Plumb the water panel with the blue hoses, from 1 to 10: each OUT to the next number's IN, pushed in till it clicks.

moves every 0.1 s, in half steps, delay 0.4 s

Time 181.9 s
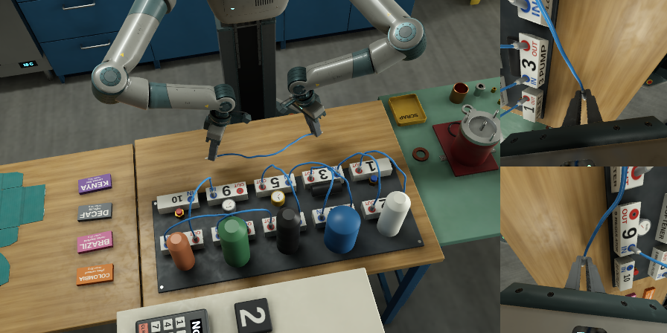C557 R445862493479596483479479404012e381770500 L535861515524597494440519578012e597764528

R464472448480524456500 L396472426464478533500e466530486
R464476448480524458500 L398476426464480533500e464536486
R469478449482524457500 L399480427464480533500e462542487
R469480449482524457500 L401480427466480532500
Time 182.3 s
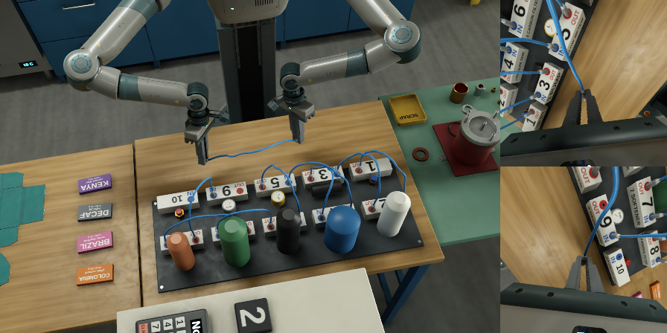C557 R439857485500597475461477411012e361767511 L519856504508597478429521567012e594765526

R473484450482524457500 L403484428466480532500
R476486451480524458500 L407486427464478533500
R478490452480524458500 L412492430464478533500
R483494455480522458500 L417494432464478533500e452570501
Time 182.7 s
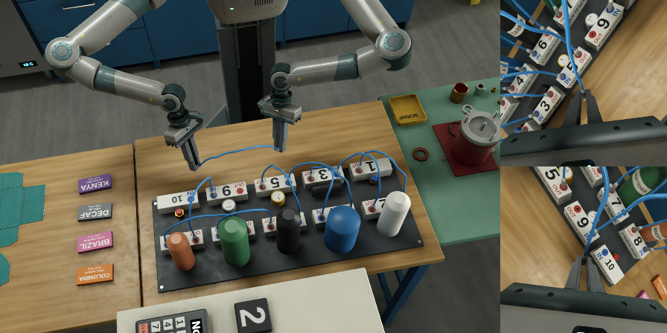C557 R433853476518592464444479420012e345767524 L502853492495592461418519554012e588770524

R487496458483522459500 L427498437467480529500
R490500463484520463500 L435500443469482527500
R495504466485518467500 L444504444472484524500
R498506467487516473500 L450508449477488520500
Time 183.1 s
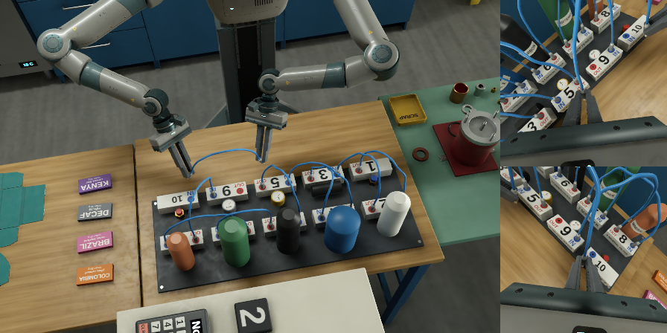C557 R429852468532581452430486430012e336769535 L487851480486582444409512541012e581779523

R504510467491512478500 L457512451482490516500
R508514466493508483500 L465516457489494510500e462530500
R511516469 L476516464e470516497
R511514475 L483514474e478508497
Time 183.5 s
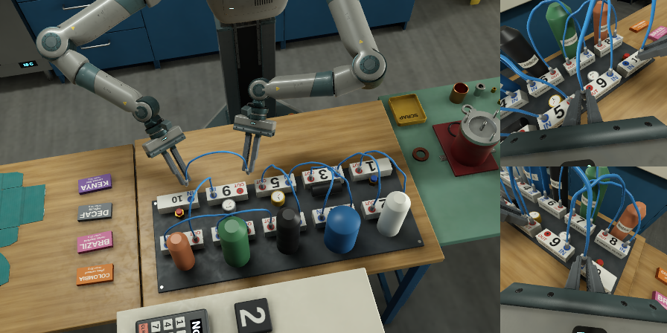C557 R427852462541569441421495439012e332773542 L476852471481569430405504530012e573790523

R508508485 L493510483e487504498
Le493502498
hold
hold
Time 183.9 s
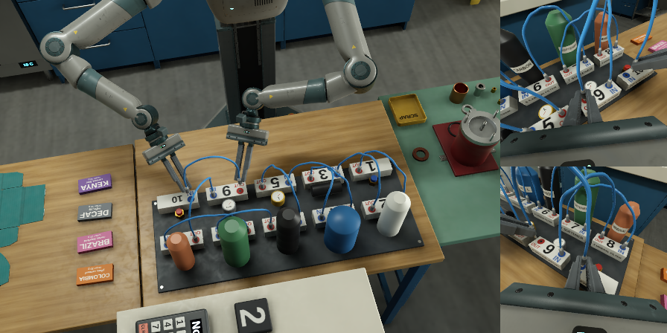C557 R428855456545563437418500443012e333778543 L470854463480564425403500526012e567796524

R501498502
hold
hold
hold
hold
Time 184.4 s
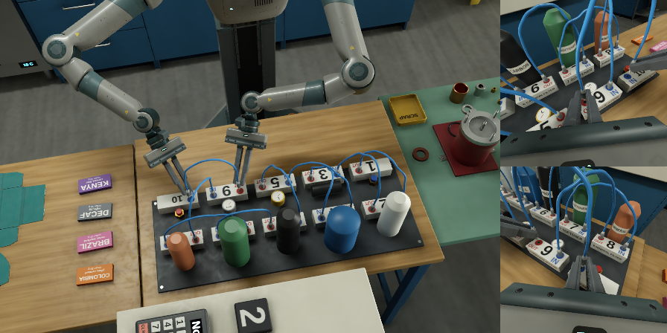C557 R429856454545563436418500443012e334779542 L469855462480563425403500526012e566796524

hold
hold
R505498503 L503496503
hold
hold
R503496503 L503498503
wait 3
R501506504 L503506503498500501500
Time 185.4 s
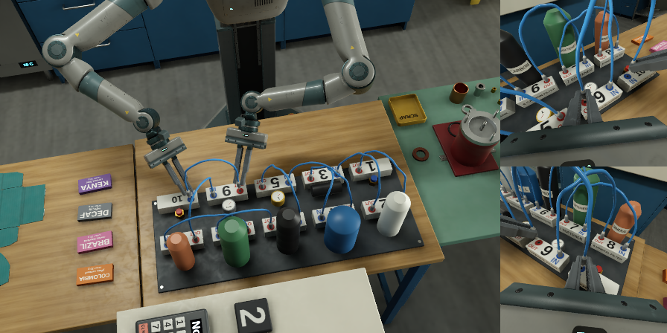C557 R429856454545563436418500443012e334780542 L470855462480563425403500526012e566796524

R502514506 L504516505
R502518506 L504520505
R501518504 L503518503499500503500
R501520504 L503520501
R501522504503500501500 L503522501501500502500
R501516504e508504491 L501516502
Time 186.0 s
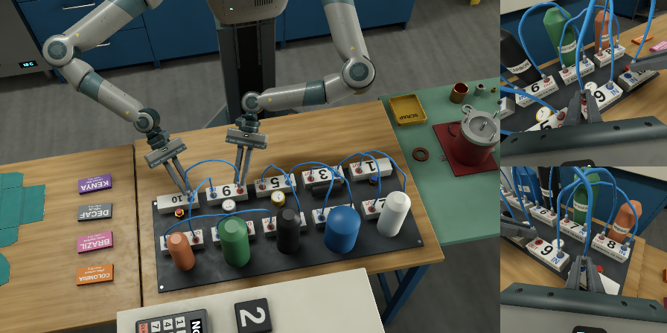C557 R429857455545563436418500443012e335780542 L470856462480563425403500526012e566797524

Re508502491 L501514504502500499500
hold
hold
hold
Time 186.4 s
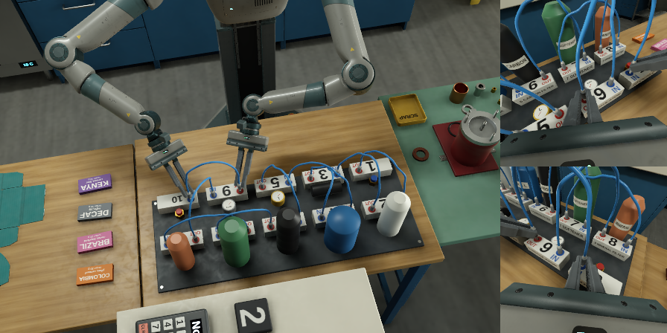C557 R429860455545563436418500443012e335782542 L470859462479562425403500526012e566800525

R503502501503500501500 L501502502e496490493
R504492501500500500500 L500494500
L499494498502500499500
R504494501 L500496500
R503502501500500500500 L501502502
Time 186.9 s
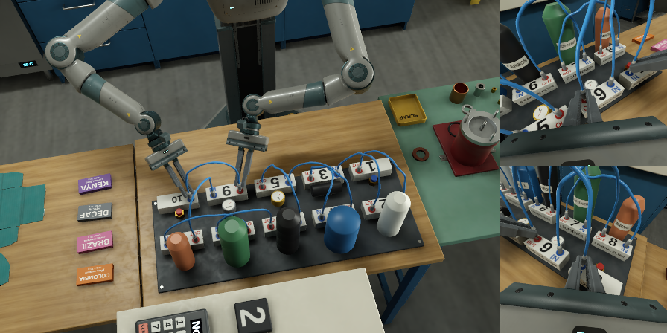C557 R429860455544563436418500443012e335782542 L470859462479562424403500526012e566800526

R501510504 L501510504500500500500
R501512504 L503512503
hold
hold
